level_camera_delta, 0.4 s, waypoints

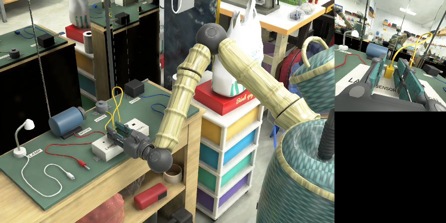R -184 967 1246, -73 0 69, 69 -1 73, 31. Base. Camera 1059, 0 58 82, 100 -1 0

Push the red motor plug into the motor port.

R503498497498500498502 B500500500
